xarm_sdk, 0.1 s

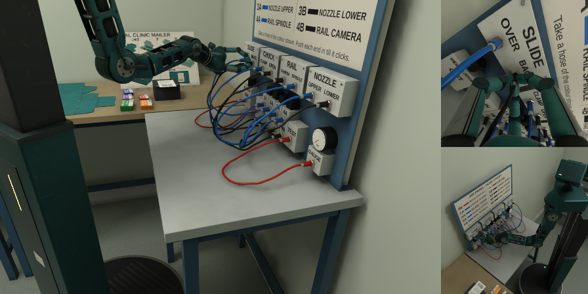R 611 -138 222, 76 -63 -14, -46 -68 57, 6, tips 0 -11 151, 10 6 151, -9 5 151. Base. Camera -360 -697 444, 73 50 -46, 57 -82 2
arm.set_servo_cartesian([611.2, -137.7, 222.3, 103.6, -54.1, 39.4])
arm.set_gripper_position(34)
arm.move_thumb(0.0, -11.4, 151.4)
arm.move_index(10.4, 6.0, 151.2)
arm.move_middle(-9.0, 5.2, 151.0)
base.move(0.0, 0.0, 0.0)

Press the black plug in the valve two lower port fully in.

arm.set_servo_cartesian([610.3, -136.8, 222.2, 103.8, -54.1, 39.2])
arm.set_gripper_position(0)
arm.move_thumb(0.0, -2.4, 147.4)
arm.move_index(-0.6, -1.0, 145.2)
arm.move_middle(2.0, -0.8, 145.0)
base.move(-0.1, 0.0, 0.0)
